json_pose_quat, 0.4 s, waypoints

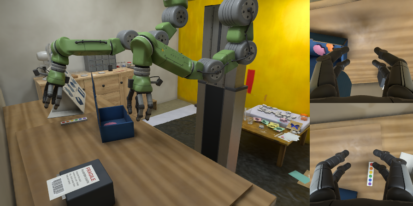R 777 -217 148, 37 0 -93, -1 -100 0, 58, tips 19 -37 147, 18 37 146, -18 37 146, -18 -36 146. L 516 118 145, 13 -1 -99, 9 100 0, 60, tips 18 38 147, 18 -38 147, -18 -38 147, -18 37 146. Base. Camera 855 738 442, -52 -78 -34, -83 56 -2
{"right": {"position": [0.777, -0.217, 0.148], "rotation": [0.001, 0.982, -0.006, 0.188], "gripper": 0.058, "thumb": [0.019, -0.037, 0.147], "index": [0.018, 0.037, 0.146], "middle": [-0.018, 0.037, 0.146], "ring": [-0.018, -0.036, 0.146]}, "left": {"position": [0.516, 0.118, 0.145], "rotation": [0.066, 0.047, 0.997, -0.003], "gripper": 0.060, "thumb": [0.018, 0.038, 0.147], "index": [0.018, -0.038, 0.147], "middle": [-0.018, -0.038, 0.147], "ring": [-0.018, 0.037, 0.146]}, "base": [0.000, 0.000, 0.000]}

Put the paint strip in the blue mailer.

{"right": {"position": [0.777, -0.218, 0.149], "thumb": [0.019, -0.037, 0.146], "ring": [-0.018, -0.037, 0.146]}, "left": {"position": [0.516, 0.117, 0.145], "rotation": [0.065, 0.047, 0.997, 0.000], "index": [0.018, -0.039, 0.147]}, "base": [0.012, 0.019, -0.098]}
